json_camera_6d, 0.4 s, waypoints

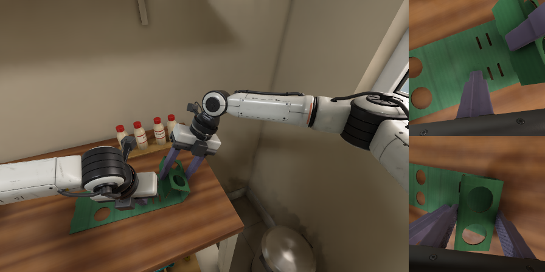R -89 121 559, -47 78 42, 83 22 52, 65. L -176 184 529, -4 50 86, 99 -7 9, 0. Base. Camera 1350, 0 -78 -62
{"right": {"position": [-0.089, 0.121, 0.559], "rotation": [-0.310, -0.591, 0.745, 0.829, 0.215, 0.516], "gripper": 0.065}, "left": {"position": [-0.176, 0.184, 0.529], "rotation": [-0.103, -0.863, 0.495, 0.994, -0.069, 0.086], "gripper": 0.000}, "base": [0.000, 0.000, 0.000]}

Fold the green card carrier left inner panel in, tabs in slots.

{"right": {"position": [-0.092, 0.122, 0.560], "rotation": [-0.310, -0.590, 0.746, 0.844, 0.190, 0.502], "gripper": 0.062}, "left": {"position": [-0.176, 0.193, 0.535], "rotation": [-0.101, -0.857, 0.505, 0.994, -0.068, 0.083], "gripper": 0.000}, "base": [0.000, 0.000, 0.000]}
